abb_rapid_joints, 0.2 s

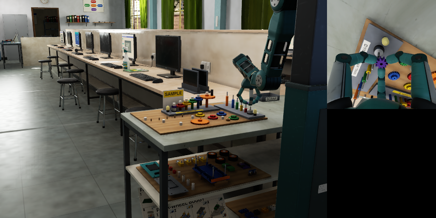R joints 9 10 100 -40 -100 -109, 428 -122 843, 0 1 -100, 1 100 1, 24, tips 0 -20 135, 18 10 135, -17 10 135. Torso joints 714. Base. Camera -960 968 1241, 89 -38 -24, -40 -92 0
MoveAbsJ [8.5,10.1,99.7,-39.8,-100.2,-108.7], vmax, fine, tool0;
g_MoveTo 23.9;
Set_thumb [0.0,-20.4,135.2];
Set_index [18.1,10.4,135.4];
Set_middle [-16.9,9.8,135.0];
Set_torso [714.0];
Set_base [0.0,0.0,0.0];

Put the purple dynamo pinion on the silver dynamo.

MoveAbsJ [9.6,10.3,98.7,-40.4,-99.3,-108.4], vmax, fine, tool0;
g_MoveTo 9.3;
Set_thumb [0.0,-17.0,133.2];
Set_index [10.2,6.5,131.3];
Set_middle [-11.4,6.6,131.3];
